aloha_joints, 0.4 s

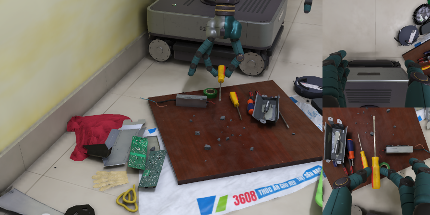R joints 91 101 14 86 8 -44 61, 163 -530 145, 6 -28 -96, -98 -21 0, 25, tips 0 -30 231, 37 125 232, 0 23 234, -37 124 232. L joints -8 96 0 96 67 -22 33, 449 -46 338, 0 0 -100, 0 -100 0, 202, tips 0 120 232, 37 -117 234, 0 -117 234, -37 -117 234. Torso joints 23. Camera 573 -2116 963, -34 78 -52, 92 39 -3
[-0.142, 1.670, 0.007, 1.679, 1.171, -0.385, 0.577, 1.00, 0.000, 0.120, 0.232, 0.037, -0.117, 0.234, 0.000, -0.117, 0.234, -0.037, -0.117, 0.234, 1.589, 1.767, 0.252, 1.497, 0.139, -0.769, 1.061, 0.12, 0.000, -0.030, 0.231, 0.037, 0.125, 0.232, 0.000, 0.023, 0.234, -0.037, 0.124, 0.232, 0.023]

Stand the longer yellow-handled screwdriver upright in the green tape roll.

[-0.142, 1.669, 0.007, 1.680, 1.171, -0.385, 0.578, 1.00, 0.000, 0.120, 0.232, 0.037, -0.117, 0.234, 0.000, -0.117, 0.234, -0.037, -0.117, 0.234, 1.502, 1.879, 0.292, 1.494, 0.186, -0.894, 1.062, 0.05, 0.000, -0.011, 0.224, 0.037, 0.125, 0.232, 0.000, -0.006, 0.221, -0.037, 0.124, 0.232, 0.022]
